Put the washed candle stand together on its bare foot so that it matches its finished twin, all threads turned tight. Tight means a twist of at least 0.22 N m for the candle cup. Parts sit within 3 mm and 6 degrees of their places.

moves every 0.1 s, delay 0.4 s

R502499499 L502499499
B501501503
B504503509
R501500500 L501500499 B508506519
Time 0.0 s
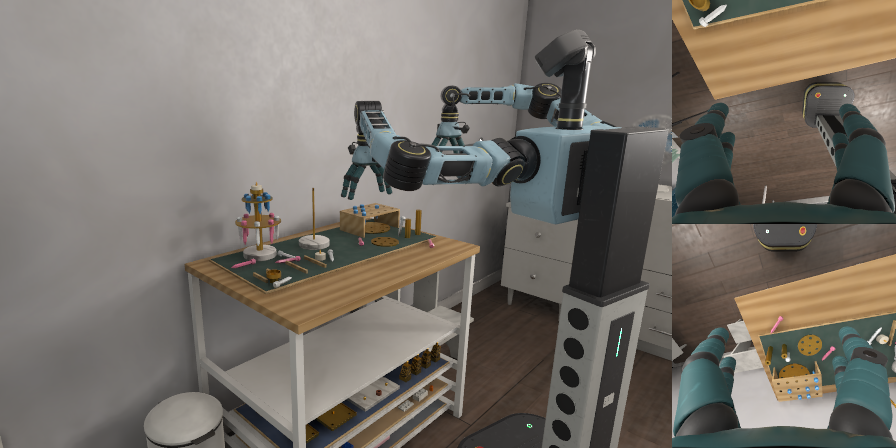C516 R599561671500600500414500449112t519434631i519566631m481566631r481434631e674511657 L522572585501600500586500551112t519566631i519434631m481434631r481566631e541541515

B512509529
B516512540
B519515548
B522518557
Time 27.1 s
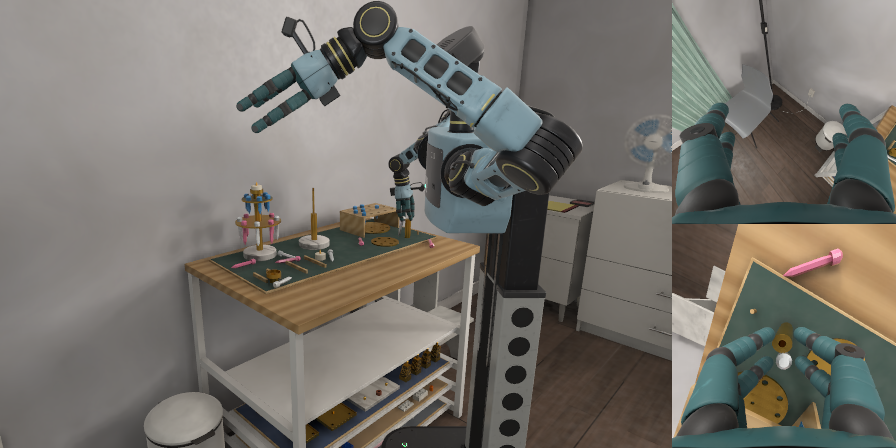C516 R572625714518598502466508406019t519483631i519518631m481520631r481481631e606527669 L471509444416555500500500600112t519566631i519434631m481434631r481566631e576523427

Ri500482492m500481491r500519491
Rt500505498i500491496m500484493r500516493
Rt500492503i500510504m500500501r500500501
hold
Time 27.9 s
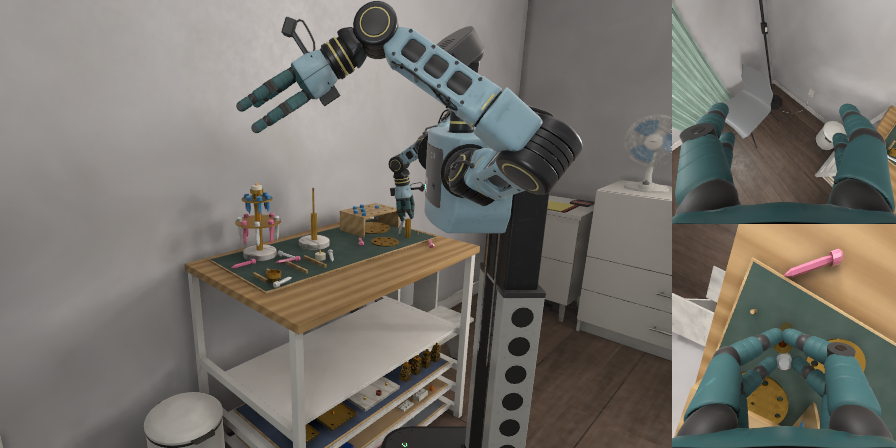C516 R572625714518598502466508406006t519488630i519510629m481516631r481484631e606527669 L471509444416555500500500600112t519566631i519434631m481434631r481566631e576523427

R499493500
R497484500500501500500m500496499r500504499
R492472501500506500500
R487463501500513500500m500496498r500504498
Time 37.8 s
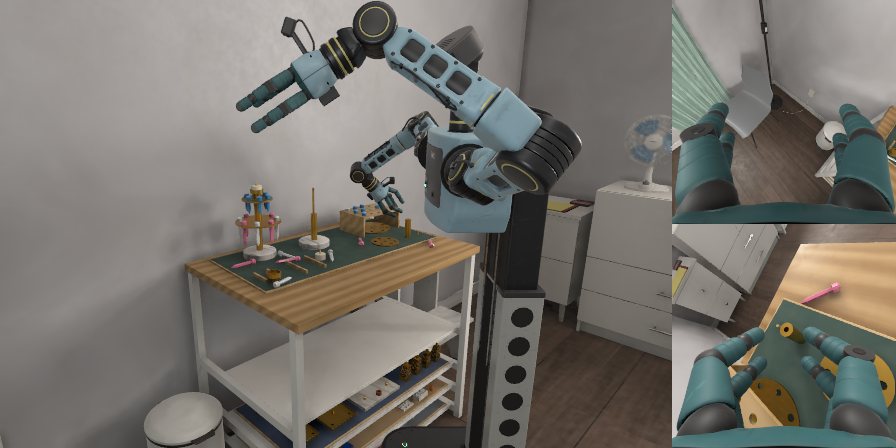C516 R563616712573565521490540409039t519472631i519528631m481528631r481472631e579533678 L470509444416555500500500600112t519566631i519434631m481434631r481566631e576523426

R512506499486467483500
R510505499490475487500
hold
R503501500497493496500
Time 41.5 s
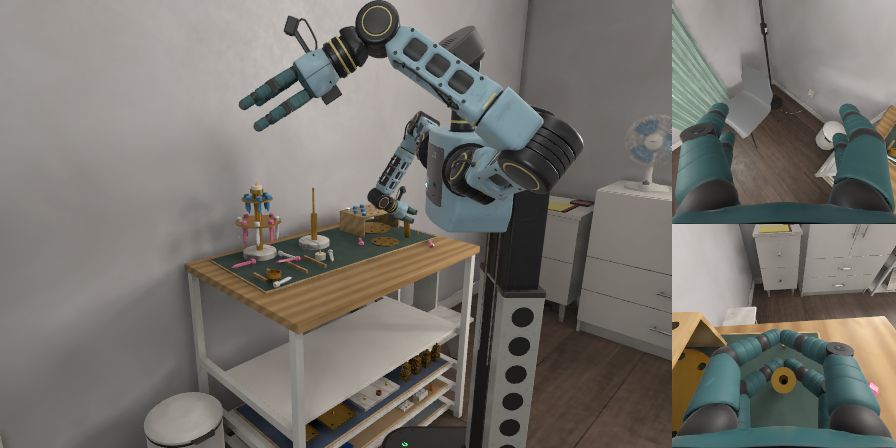C516 R576627716565549558565502424000t519491628i519503626m481508628r481491628e577534678 L471508445416554500500500600112t519566631i519434631m481434631r481566631e576524427

Rm500502501
Rm500499500r500501500
Rm500498499r500502499
Rt500501499i500500501
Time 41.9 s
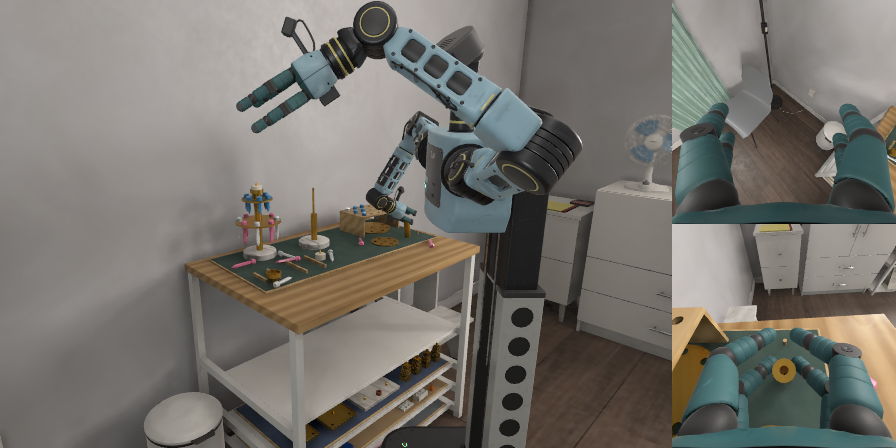C516 R574627715565550558566502425015t519484631i519515630m481517632r481484632e577534678 L470509444416555500500500600112t519566631i519434631m481434631r481566631e576524426

Rt500489499i500512500m500510499r500489499
Rt500488500i500512500m500514499r500486499
Ri500511500
Rm500506500r500494500
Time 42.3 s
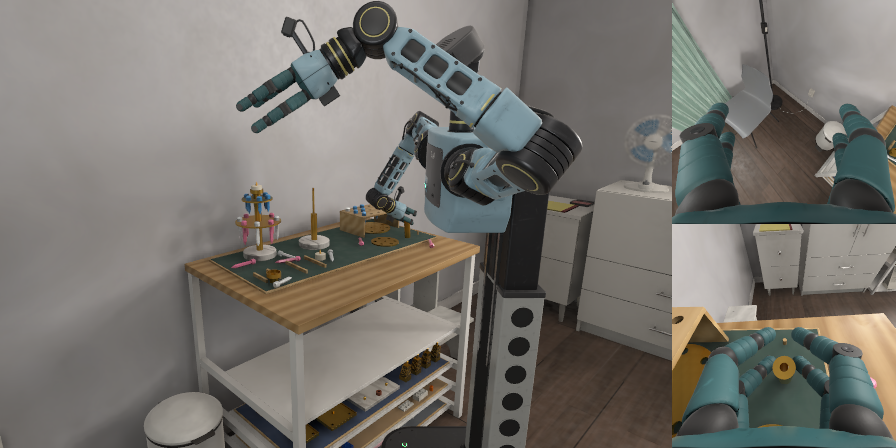C516 R574627715565550558566502425016t519484631i519516631m481516632r481484632e577534678 L470509444416555500500500600112t519566631i519434631m481434631r481566631e576524426

Rm500501500r500499500
hold
hold
hold
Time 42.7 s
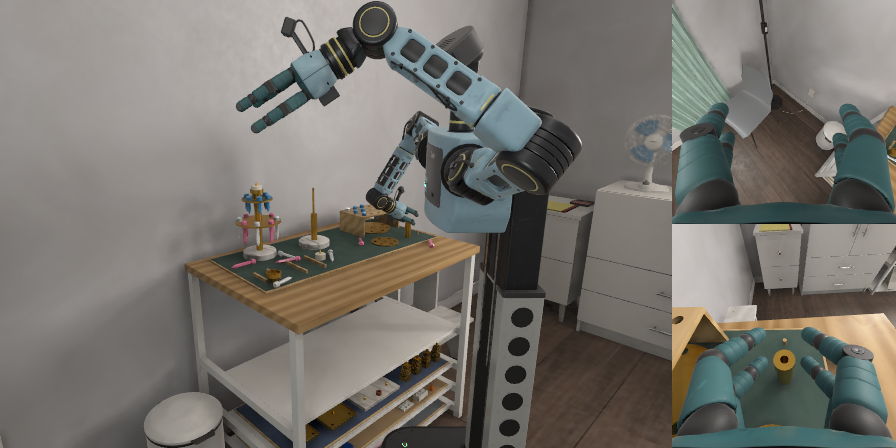C516 R574627715565550558566502425038t519473631i519527631m481529631r481471631e577534678 L470509444416555500500500600112t519566631i519434631m481434631r481566631e576524426

hold
R498493497
R494485494
R492479492
R491478491
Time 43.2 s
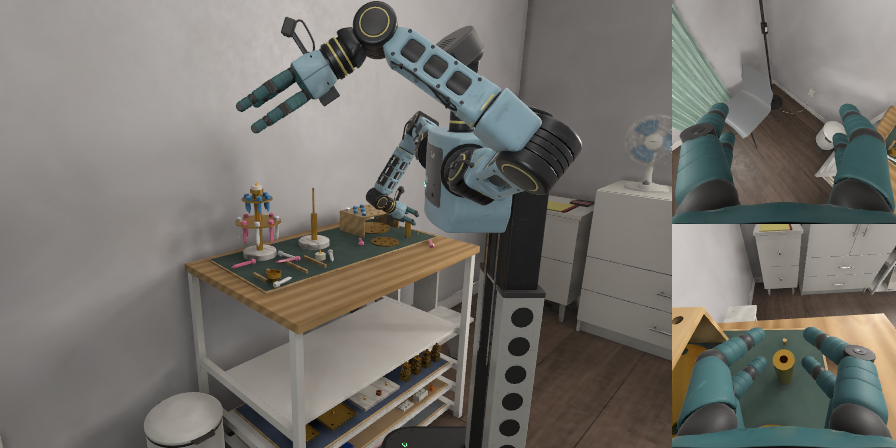C516 R574627715565550558566502425039t519472631i519528631m481528631r481472631e577534678 L470509444416555500500500600112t519566631i519434631m481434631r481566631e576524426

R494484493
R497490497
hold
hold
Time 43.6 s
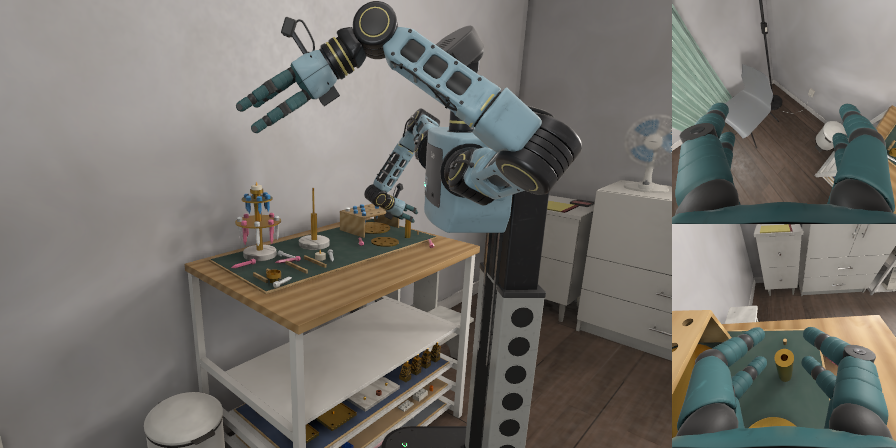C516 R572622713565550558566502425039t519472631i519528631m481528631r481472631e578531677 L470509444416555500500500600112t519566631i519434631m481434631r481566631e576524426

hold
hold
R500500499
R495500494501503503500
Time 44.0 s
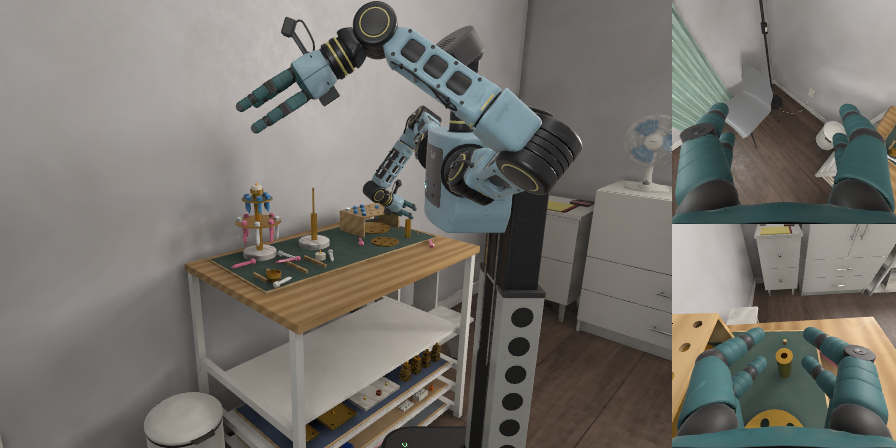C516 R571620713565550558566501425039t519472631i519528631m481528631r481472631e579529677 L470509444416555500500500600112t519566631i519434631m481434631r481566631e576524426

R482500483504510510500
R465500466508519519500e493508502
R450498448511529526500e486510502
R443494434511535529500e483510502
R445490430510536527500e485511502
R456487438507532521500e486508501
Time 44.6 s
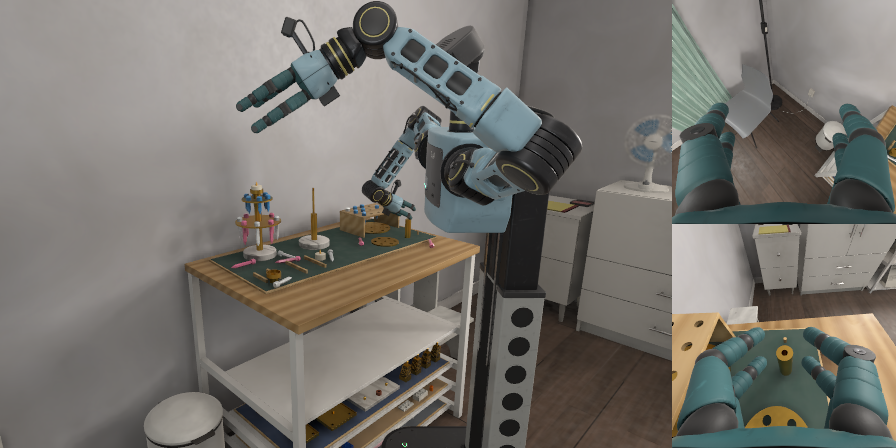C516 R568620710565552555562506421040t519472631i519528631m481528631r481472631e578531677 L471509444416555500500500600112t519566631i519434631m481434631r481566631e576524426

R471489456504523513500
R486493476502514507500
hold
R499499497
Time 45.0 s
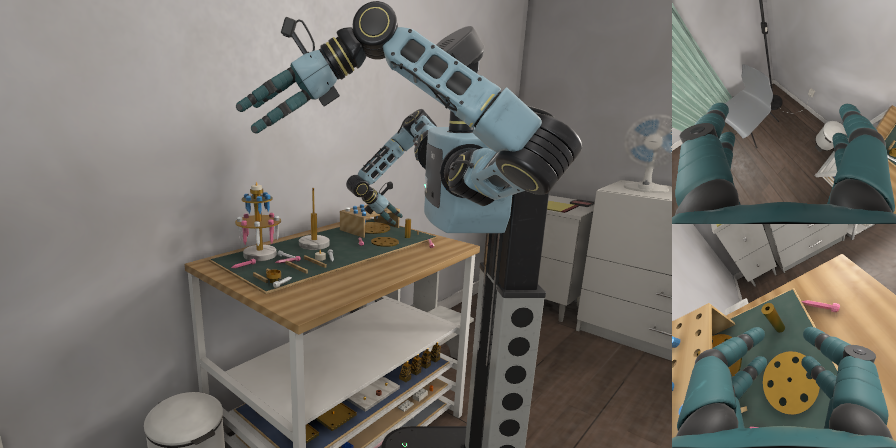C516 R551618691564565540526530408040t519472631i519528631m481528631r481472631e573534678 L470509444416555500500500600112t519566631i519434631m481434631r481566631e576523427

hold
hold
R506501505499495498500
R513502512499490495500
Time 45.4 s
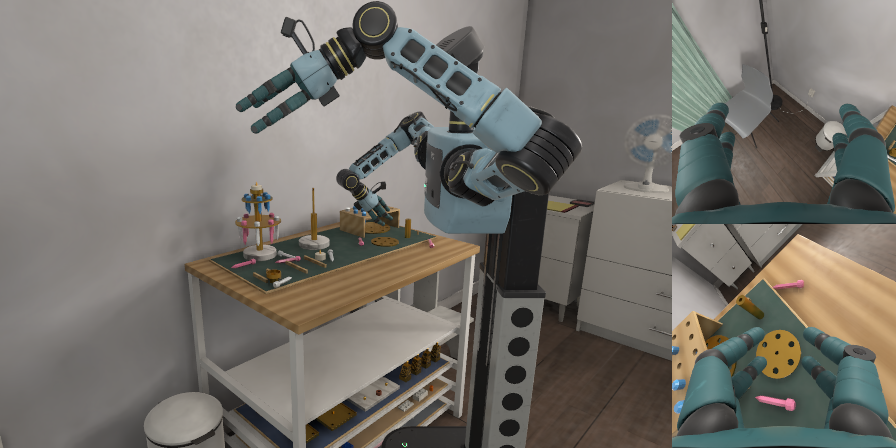C516 R546616682564570532509534407040t519472631i519528631m481528631r481472631e572535678 L470509444416555500500500600112t519566631i519434631m481434631r481566631e576524427

R525504525498480490500
R535506536497471485500
R543507546495463480500
R547507550494459477500
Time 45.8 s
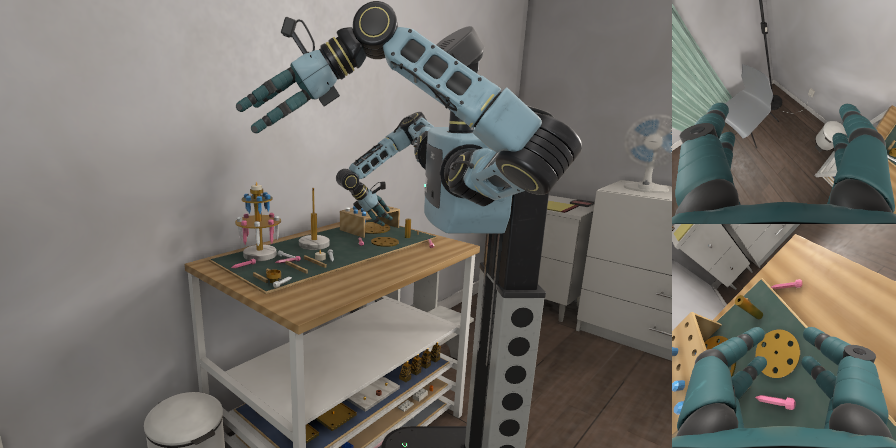C516 R547617684564569534513534407040t519472631i519528631m481528631r481472631e572534678 L470509444416555500500500600112t519566631i519434631m481434631r481566631e576523427

R547506551493458476500
R544504548493460476500
R536502538493467480500
R526501528495476485500
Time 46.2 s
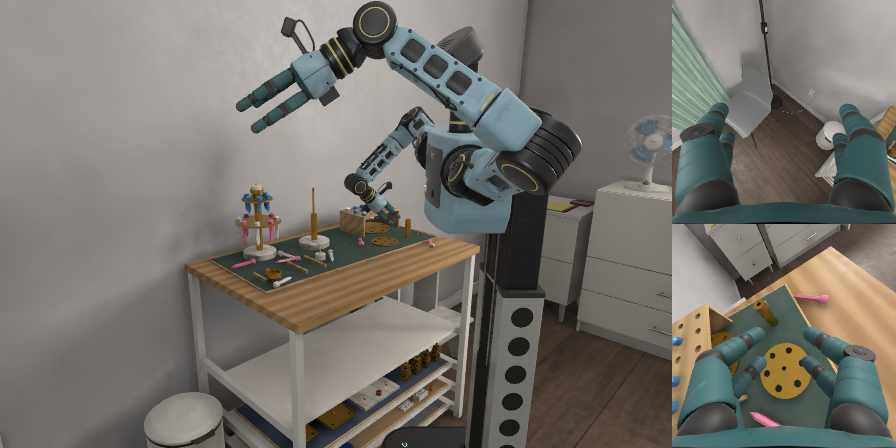C516 R558619696561559552548524416040t519472631i519528631m481528631r481472631e572527677 L470509444416555500500500600112t519566631i519434631m481434631r481566631e576524427

R516500516497486491500
hold
hold
hold
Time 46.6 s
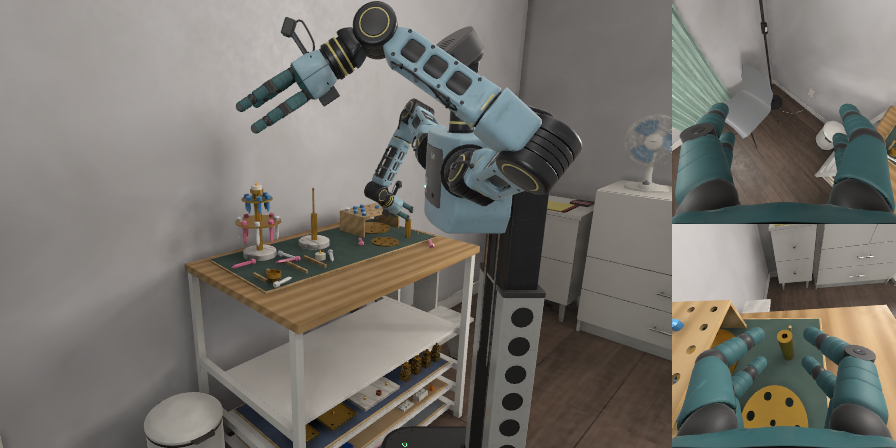C516 R569620709552551568577506437040t519472631i519528631m481528631r481472631e571521675 L470509444416555500500500600112t519566631i519434631m481434631r481566631e576523427

R501500500
hold
R501501500
R502504502
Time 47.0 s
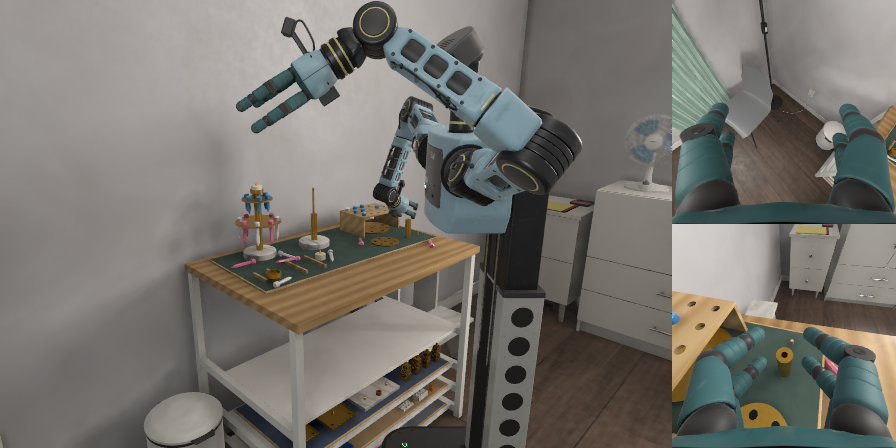C516 R571620712549550572583500444040t519472631i519528631m481528631r481472631e571521674 L470509444416555500500500600112t519566631i519434631m481434631r481566631e576523427

R504508504
R506513507
R507517508
R506517508
R506515507
hold
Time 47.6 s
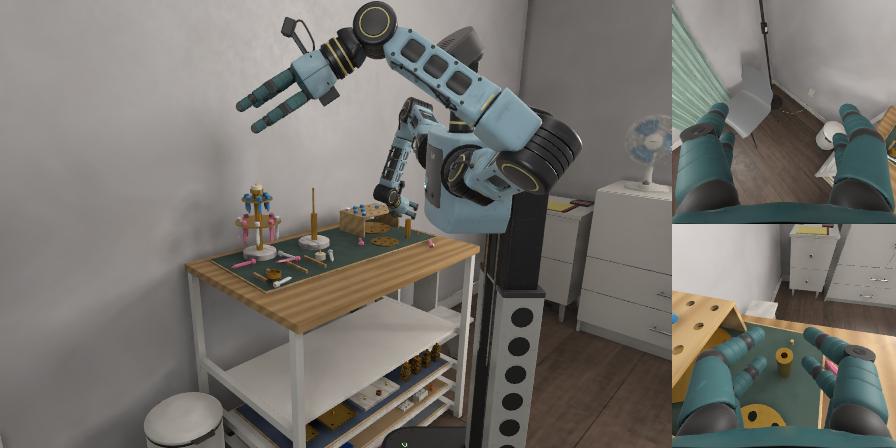C516 R572621713549550572583500444040t519472631i519528631m481528631r481472631e571522675 L470509444416555500500500600112t519566631i519434631m481434631r481566631e576523427

R503505502
hold
hold
hold
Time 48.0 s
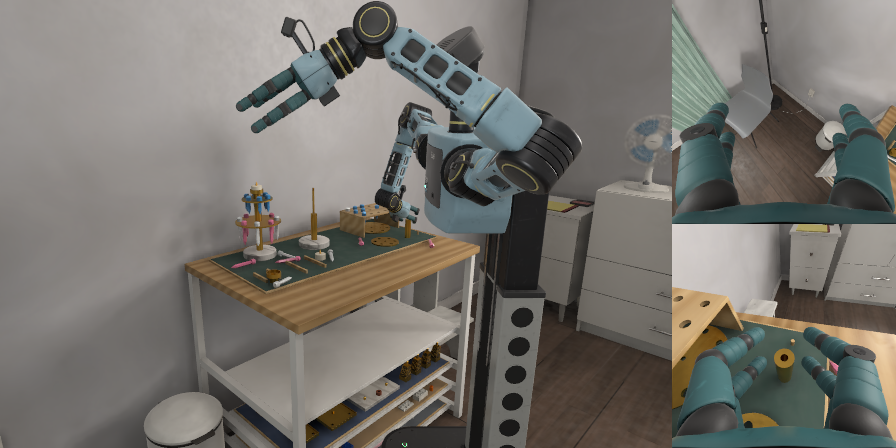C516 R574627715549550572583500444040t519472631i519528631m481528631r481472631e570527676 L470509444416555500500500600112t519566631i519434631m481434631r481566631e576523427

Rt500506500i500494500m500494500r500506500
Rt500512500i500488500m500488500r500512500
Rt500512500i500488500m500488500r500512500
Rt500503499i500495499m500496499r500504499
Rt500511496i500484494m500484494r500516494
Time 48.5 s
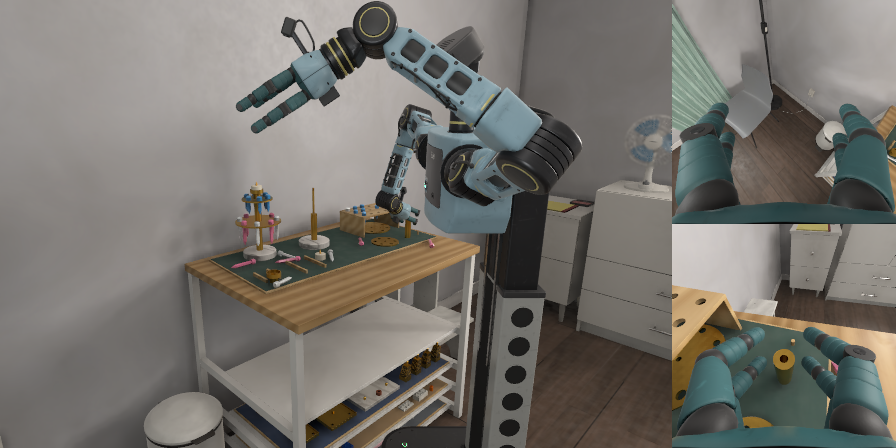C516 R574627716549550572583500444035t519475631i519526631m481526631r481474631e570527676 L470509444416555500500500600112t519566631i519434631m481434631r481566631e576523427

Rt500517492i500475488m500474488r500526488
Rt500520491i500471485m500470485r500531485
Rt500512494i500481489r500529485
Rt500504498i500493496m500479491r500521491
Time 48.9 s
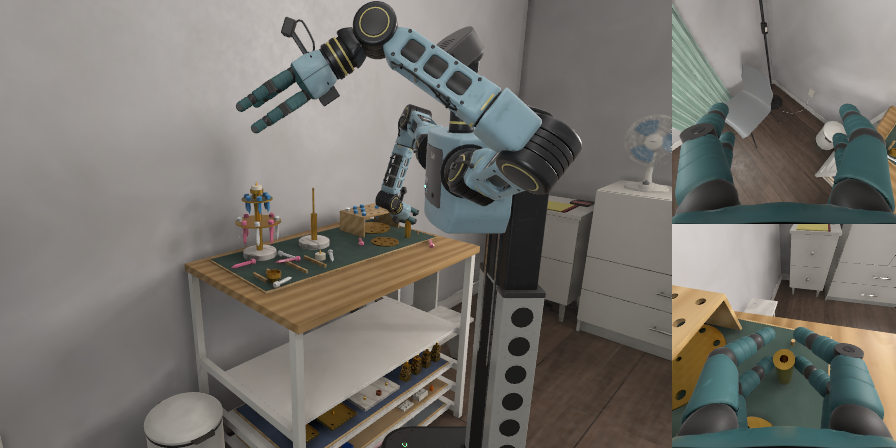C516 R574627716549550572583500444009t519487629i519512629m481517630r481483630e570527676 L470509444416555500500500600112t519566631i519434631m481434631r481566631e576523427

Rt500497501i500503501m500489496r500511496
Rt500492503i500511504m500497499r500503499
Rt500492503r500503499
Rt500497501i500505502m500494498r500507498
Rt500506498i500492497m500485495r500515494
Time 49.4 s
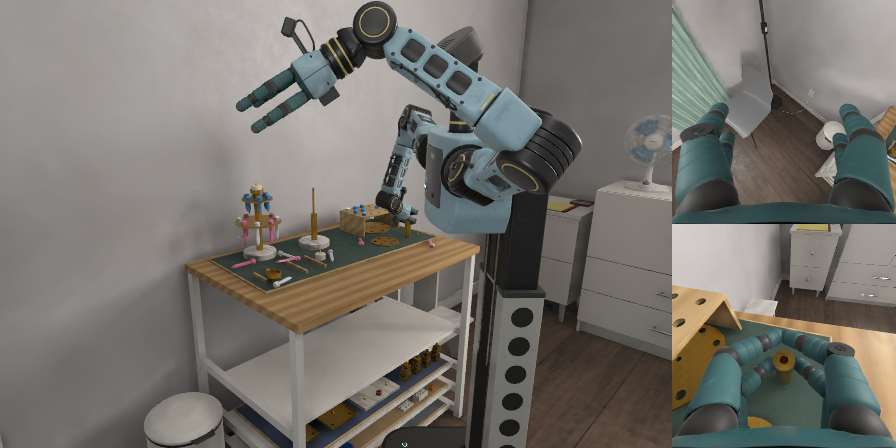C516 R574627716549550572583500444000t519492627i519505626m481516630r481484630e570527677 L470509444416555500500500600112t519566631i519434631m481434631r481566631e576523427

Rt500513494i500481491m500476489r500525489
Rt500514493i500479488m500472486r500528485
R501498500t500508496i500487493m500476488r500525488
R501491500t500501500i500498499m500484494r500516493
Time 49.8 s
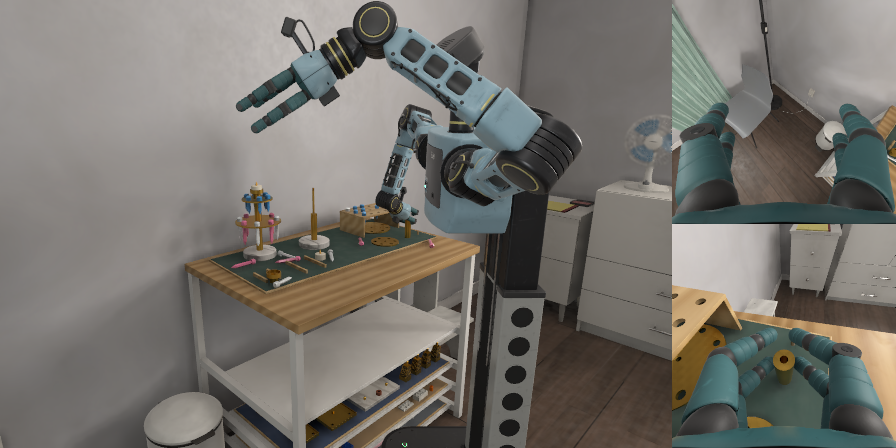C516 R574627716549550572583500444008t519487629i519511629m481517630r481483630e570527676 L470509444416555500500500600112t519566631i519434631m481434631r481566631e576523427

R501482500t500494503i500508503m500494498r500506498
R501471500t500492503i500511504m500497499r500503499
R504465500500501500500m500497499
R513473501500504500500t500501500i500499500m500490497r500511497
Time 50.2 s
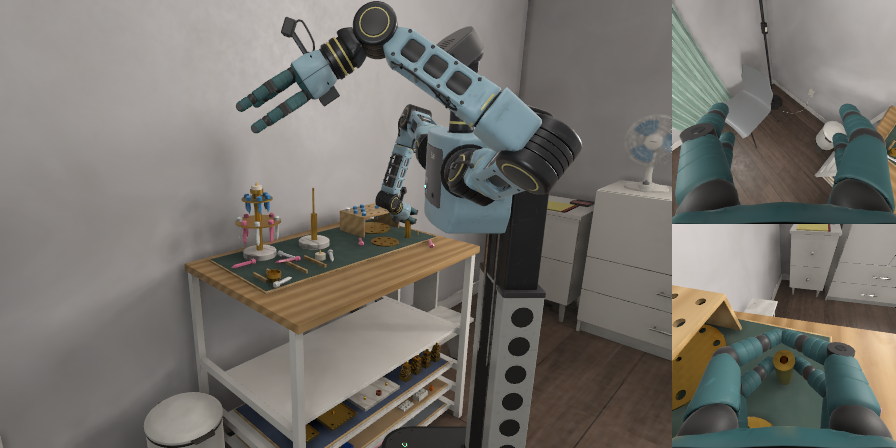C516 R574627716549550572583500444000t519492627i519504626m481516630r481484630e570527676 L470509444416555500500500600112t519566631i519434631m481434631r481566631e576523427

R524488503500509500500t500509497i500488495m500481493r500519493
R539508505500515500500t500516493i500478488m500472486r500528486
R549520507500519500500t500512494i500482490m500474487r500526487
R547524506499518500500t500504498i500493497m500479491r500521491
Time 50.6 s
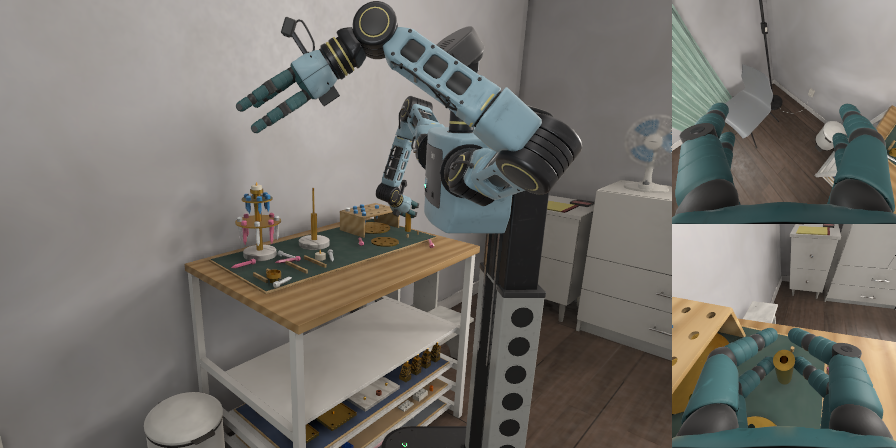C516 R575618716549550571582500443011t519486630i519513629m481517630r481483631e570517673 L470509444416555500500500600112t519566631i519434631m481434631r481566631e576523427

R538520504499514500500t500497501i500503502m500489496r500512496
R524512501500509500500t500491503i500511504m500498499r500503499
Rt500492503
Rt500496501i500506502m500494498r500506498
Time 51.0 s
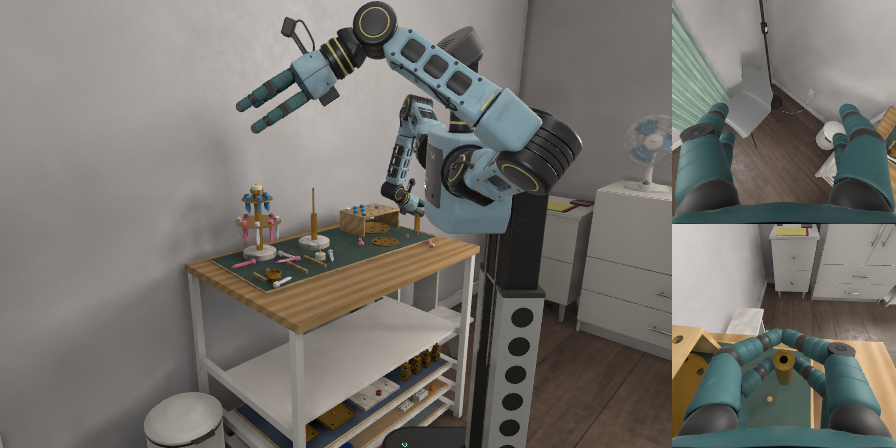C516 R588622718560550562572500430000t519493627i519504625m481516630r481484631e571520674 L470509444416555500500500600112t519566631i519434631m481434631r481566631e576523427

Rt500505498i500494498m500486495r500514495
Rt500512495i500483492m500478490r500522490
Rt500515494i500479489m500473487r500527486
R501500500t500509496i500486492m500475488r500525487
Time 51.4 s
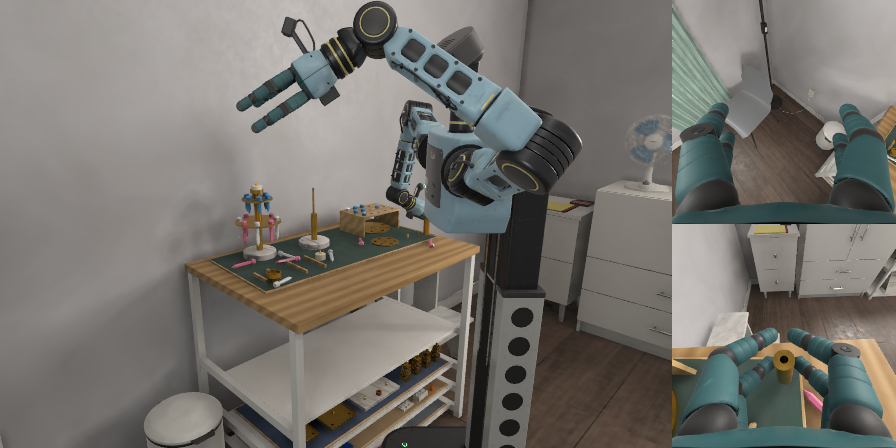C516 R594625718565550557566500425011t519485630i519513629m481517631r481483631e571523675 L470509444416555500500500600112t519566631i519434631m481434631r481566631e576523427

R501502500t500503499i500494498m500480492r500520491
R501504500t500496501i500504501m500490496r500510496
R501507500t500492503i500511504m500497499r500503499
R501507500m500497499
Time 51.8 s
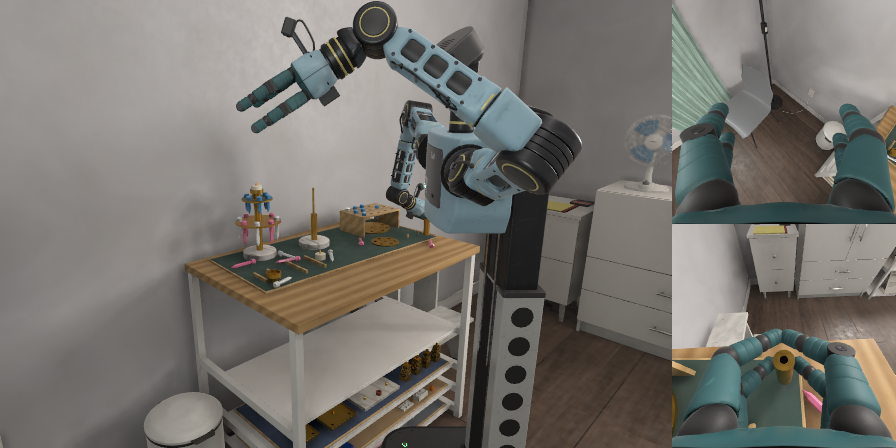C516 R594625718565550557566500425000t519493627i519504625m481516630r481484630e571523675 L470509444416555500500500600112t519566631i519434631m481434631r481566631e576523427

R501506500499501500500t500497501i500505502m500494498r500507498
Rt500506498i500492497m500485494r500515494
Rt500513495i500481491m500476489r500525489
Rt500514493i500479489m500472486r500527486
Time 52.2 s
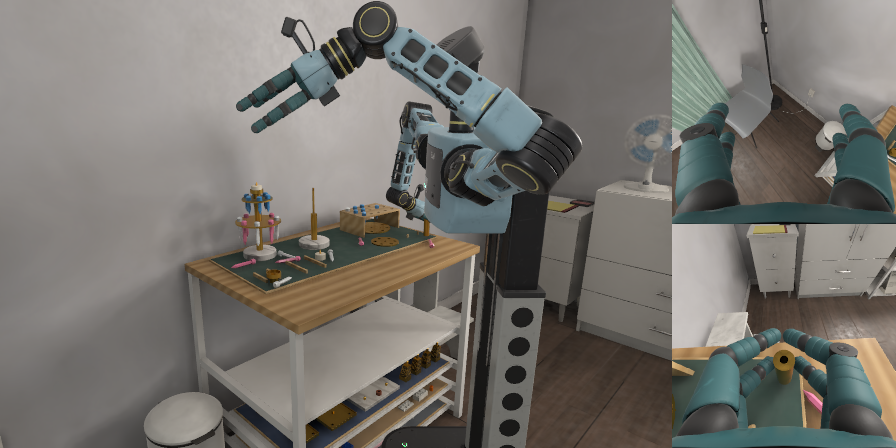C516 R594626718565550557566500425009t519486629i519511628m481517630r481483631e571525676 L470509444416555500500500600112t519566631i519434631m481434631r481566631e576523427

Rt500509496i500486493m500475488r500525488
Rt500501499i500497499m500483493r500517493
Rt500497501i500502501m500488496r500512496
Rt500493502i500508502m500493497r500507497
